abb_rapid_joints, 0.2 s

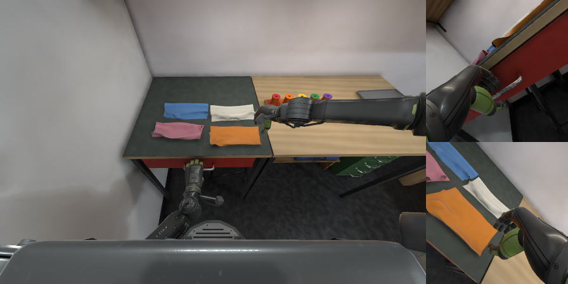R joints 103 51 -123 111 -133 42 -110, 517 -201 928, 6 1 -100, 97 25 6, 38, tips 15 21 124, 21 73 125, 4 73 125, -13 74 121, -28 75 110. L joints -12 12 -41 101 -65 -44 76, 401 63 742, 54 0 -84, -84 0 -54, 30, tips 15 -24 124, 21 -69 125, 4 -69 125, -13 -70 121, -28 -72 110. Torso joints 447. Base. Head 0 54. Camera 94 -1 1406, 58 0 -81, 0 -100 0
T_ROB_R: MoveAbsJ [102.5,51.5,-123.4,111.2,-133.1,41.8,-110.5], vmax, fine, tool0;
T_ROB_R: g_MoveTo 37.6;
T_ROB_R: Set_thumb [14.7,20.7,124.2];
T_ROB_R: Set_index [21.1,73.3,125.3];
T_ROB_R: Set_middle [3.9,73.2,125.0];
T_ROB_R: Set_ring [-12.8,73.9,121.4];
T_ROB_R: Set_little [-27.7,75.3,109.6];
T_ROB_L: MoveAbsJ [-11.9,11.7,-40.5,101.5,-65.0,-43.5,75.5], vmax, fine, tool0;
T_ROB_L: g_MoveTo 29.9;
T_ROB_L: Set_thumb [14.8,-24.3,124.5];
T_ROB_L: Set_index [21.0,-69.1,125.3];
T_ROB_L: Set_middle [4.0,-69.3,125.1];
T_ROB_L: Set_ring [-12.6,-69.9,121.4];
T_ROB_L: Set_little [-28.0,-72.4,109.5];
Set_torso [447.4];
Set_base [0.0,0.0,0.0];
Set_head [0.0,54.4];

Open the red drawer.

T_ROB_R: MoveAbsJ [102.6,51.5,-123.4,111.2,-133.0,41.8,-110.6], vmax, fine, tool0;
T_ROB_R: g_MoveTo 37.9;
T_ROB_R: Set_thumb [14.8,20.5,124.2];
T_ROB_R: Set_index [21.1,72.7,125.3];
T_ROB_R: Set_middle [4.0,72.8,125.0];
T_ROB_R: Set_ring [-12.7,74.3,121.4];
T_ROB_R: Set_little [-27.8,75.1,109.6];
T_ROB_L: MoveAbsJ [-10.9,12.1,-41.2,100.2,-65.1,-43.8,77.0], vmax, fine, tool0;
T_ROB_L: g_MoveTo 30.0;
T_ROB_L: Set_thumb [15.0,-24.2,124.6];
T_ROB_L: Set_index [21.0,-68.5,124.8];
T_ROB_L: Set_middle [4.0,-69.3,125.2];
T_ROB_L: Set_ring [-12.7,-70.3,121.4];
T_ROB_L: Set_little [-28.0,-72.2,109.5];
